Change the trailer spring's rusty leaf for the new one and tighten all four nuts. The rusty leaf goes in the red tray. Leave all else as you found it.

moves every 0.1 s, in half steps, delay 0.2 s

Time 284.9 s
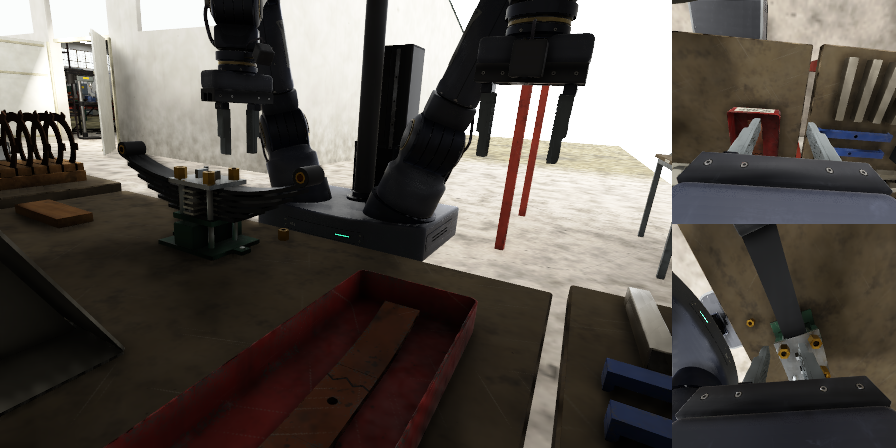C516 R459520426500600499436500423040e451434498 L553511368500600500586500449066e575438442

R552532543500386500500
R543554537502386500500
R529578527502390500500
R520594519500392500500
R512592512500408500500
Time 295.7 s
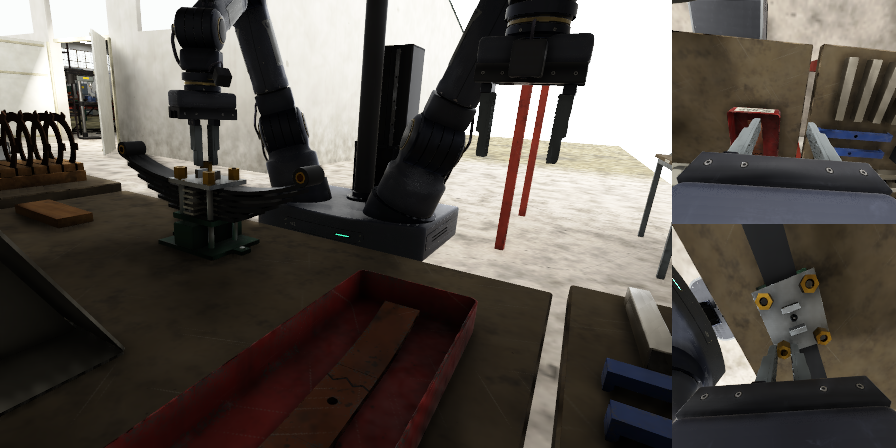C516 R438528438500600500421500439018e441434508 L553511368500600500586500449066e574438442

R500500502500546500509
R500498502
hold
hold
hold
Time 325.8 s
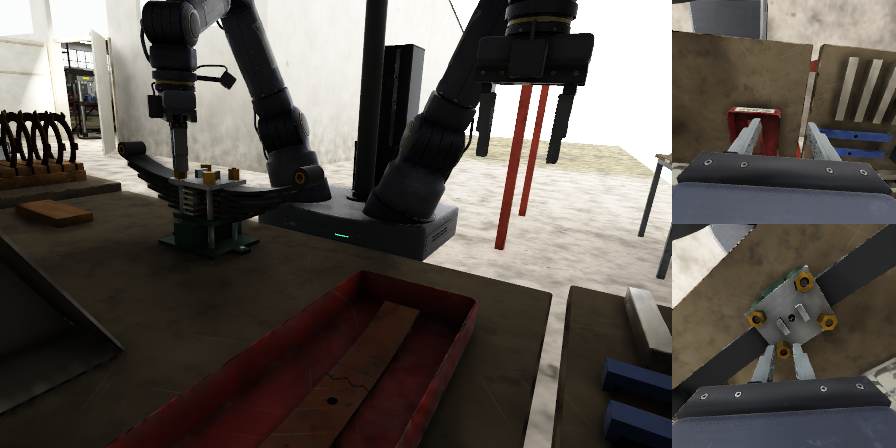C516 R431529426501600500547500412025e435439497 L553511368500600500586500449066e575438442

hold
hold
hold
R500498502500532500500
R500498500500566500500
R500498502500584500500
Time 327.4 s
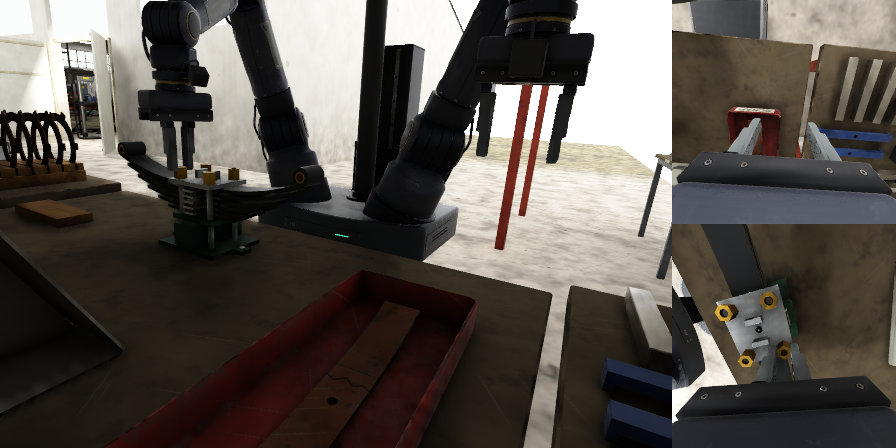C516 R431529425501600500435500424018e442437496 L553511368500600500586500449066e575438442

R500498502500510500500
R500498502500512500500
R500498502498510500500
hold
R500498502500504500500
hold
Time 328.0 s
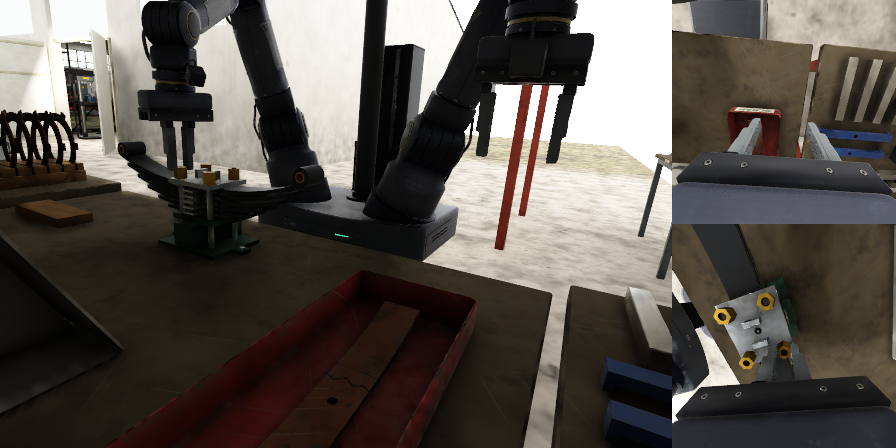C516 R431529425500600500431500428018e442437496 L553511368500600500586500449066e575438442

hold
R500494502500502500510
R500490502500500500509
R503480504500498500500
R507472505500492500500
R517476505500470500497
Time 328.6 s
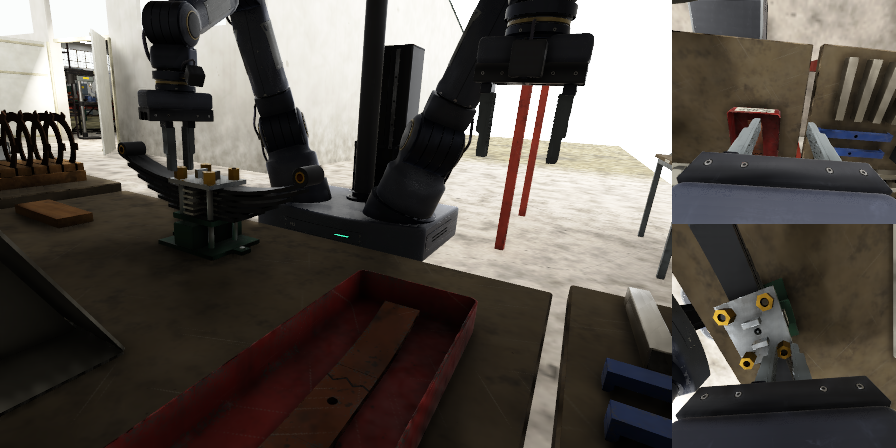C516 R431528425500600500430500429025e442437496 L553511368500600500586500449066e575438442

R530484507500444500500
R544494508500418500500
R555498511500400500500
R561500511500392500500
R561498511500390498500
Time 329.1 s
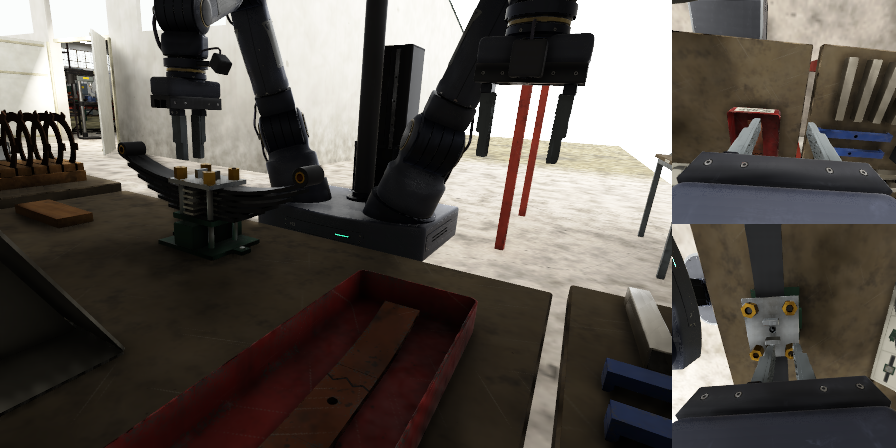C516 R437524426500600500460500409025e442436499 L553511368500600500586500449066e575438442

R555500512500400498500
R545502510500416500500
R532508508500440500500
R521514504500462500500
R511520504500482500500
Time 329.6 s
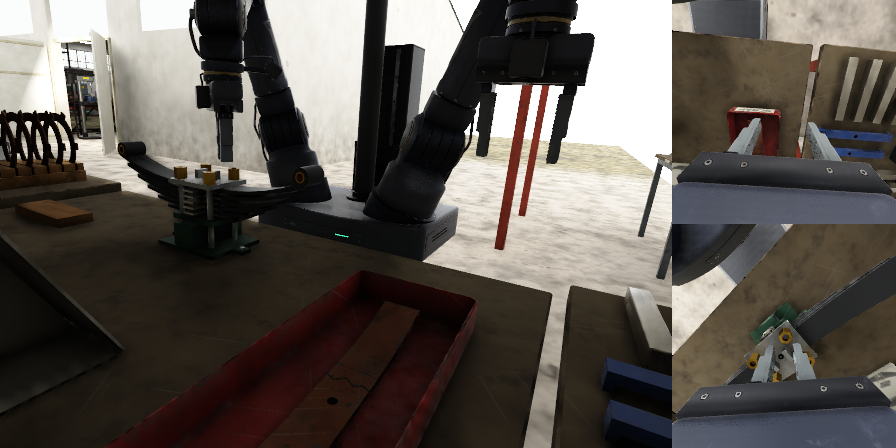C516 R451524428500600500546500411025e441436500 L553511368500600500586500449066e575438442

R503522504500494500500
R500516502
R498506502500500498484
hold
hold
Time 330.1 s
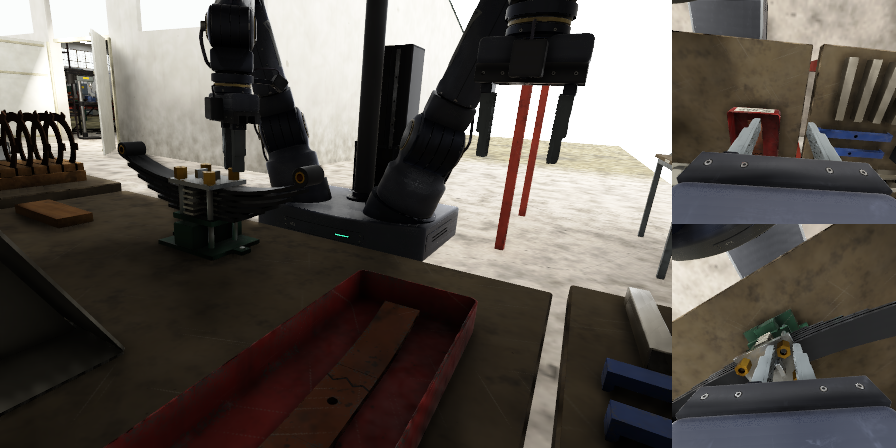C516 R454529429500600500561500421025e441436498 L553511368500600500586500449066e575438442

hold
hold
hold
R500498502500532500500
R500498502500564500500
R500498502500580500500
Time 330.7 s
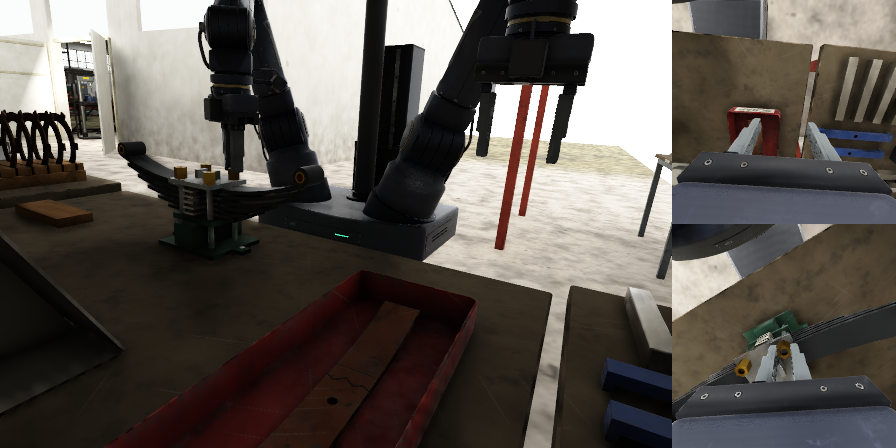C516 R454529429501600500561500421018e441436498 L553511368500600500586500449066e575438442

R500498502500578500500
R500498502500552500500
hold
hold
hold
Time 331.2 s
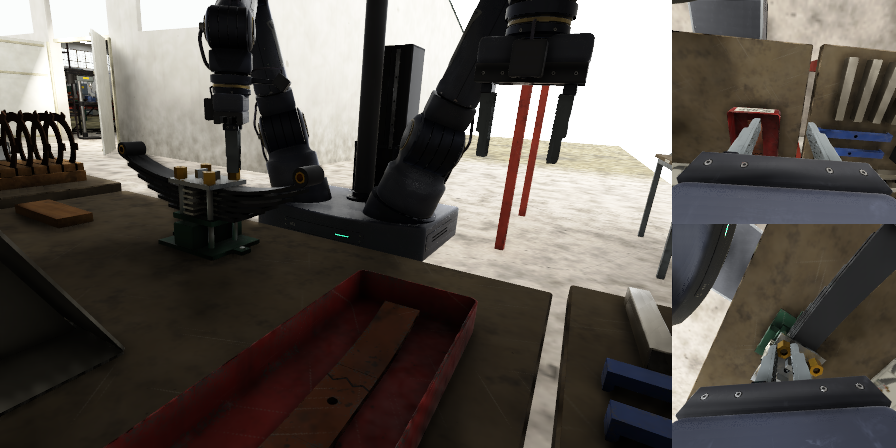C516 R454529429501600500510500400018e444436499 L553511368500600500586500449066e575438442

R500496502500502500510
R500490502500502500509
R500474502
R499454504498500500500
R492438514500494500500
R480434526500484500540
R460440550500468500540
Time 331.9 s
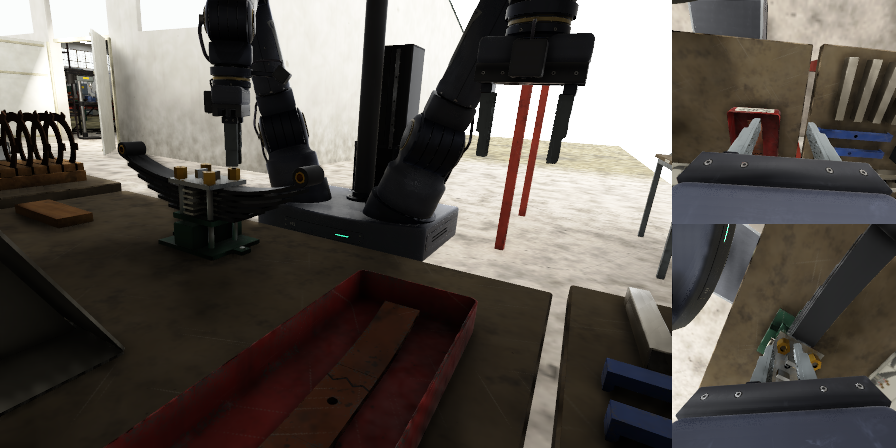C516 R454524429501600500508500400027e444435501 L553511368500600500586500449066e575438442

R440454572500454500540
R426460588500442500540
R425464593500438500540
R424466595500436502532
R422466595502436502500
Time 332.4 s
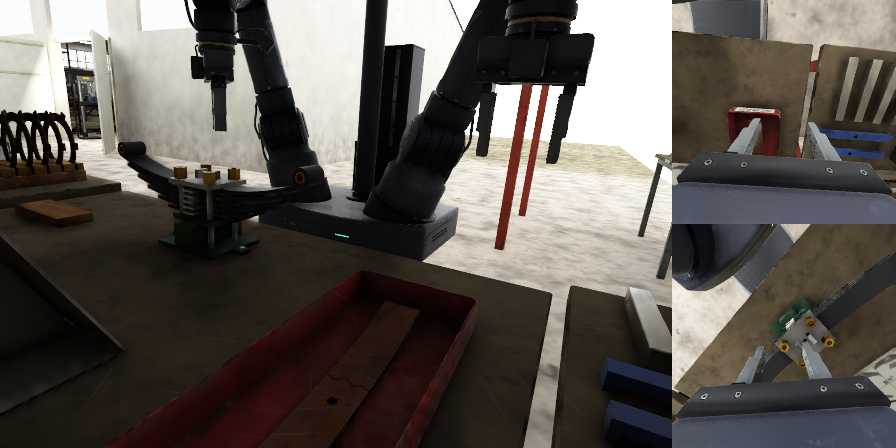C516 R443511442501600499538499408059e440434519 L553511368500600500586500449066e575438442

R428468588502440502500
R438474576502448500500
R454480559502460500500
R469486540500474500500
R485492519500488502500
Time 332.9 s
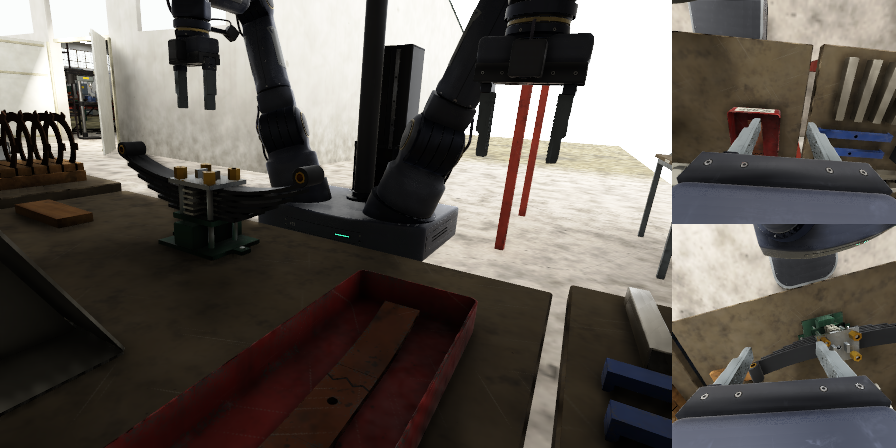C516 R425503464501600500579499439091e441437541 L553511368500600500586500449066e575438442

hold
R500500502
hold
hold
hold
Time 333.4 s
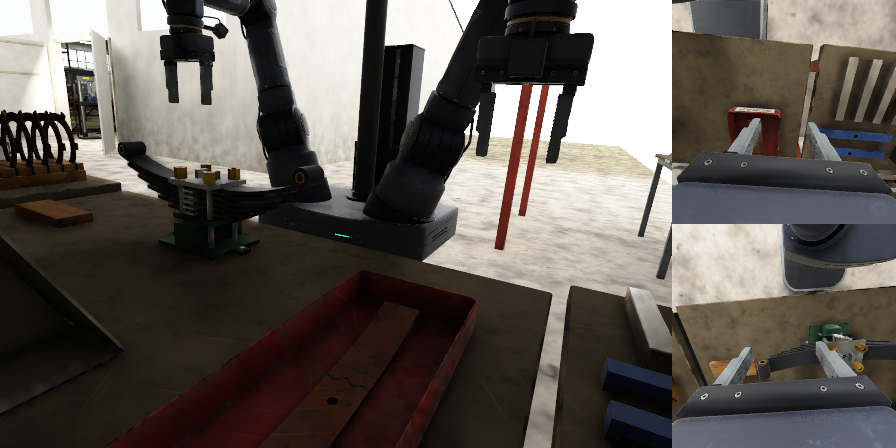C516 R421501469500600500586500449091e442438544 L553511368500600500586500449066e575438442

hold
hold
hold
hold
hold
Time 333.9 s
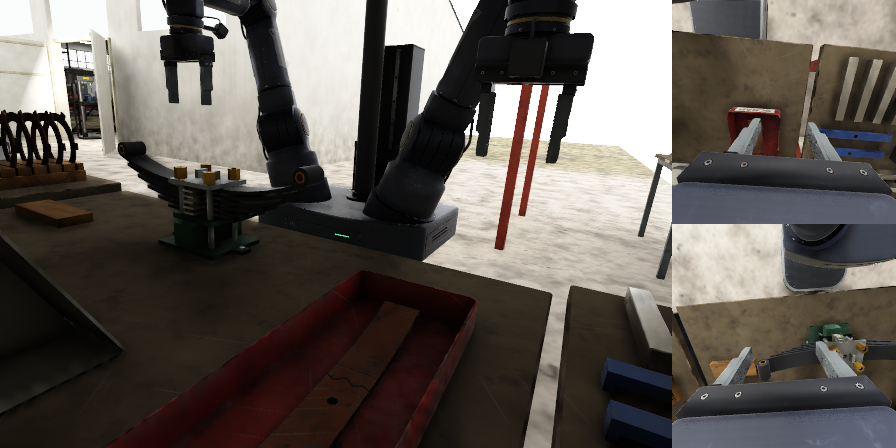C516 R421501469500600500586500449091e441438545 L553511368500600500586500449066e574438442

hold
hold
hold
hold
hold
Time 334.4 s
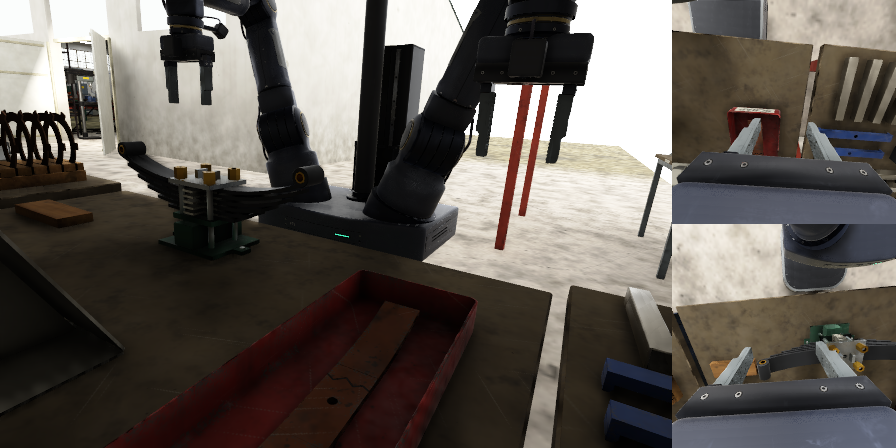C516 R421501469500600500586500449091e441438544 L553511368500600500586500449066e574438442

done
